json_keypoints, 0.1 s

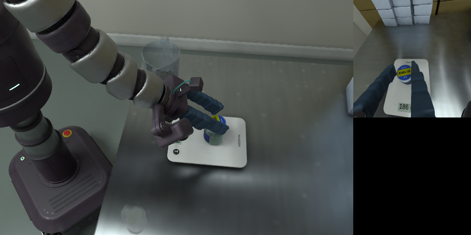R 614 399 867, 42 62 -66, 83 -56 1, 53. Camera 905 34 1503, -48 37 -79, 62 79 -1
{"arm": {"points": [563.5, 324.3, 945.9, 584.0, 419.2, 866.6, 644.5, 378.5, 866.9]}}

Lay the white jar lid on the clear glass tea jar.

{"arm": {"points": [563.4, 324.1, 945.3, 588.8, 415.6, 865.9, 639.3, 381.5, 866.2]}}
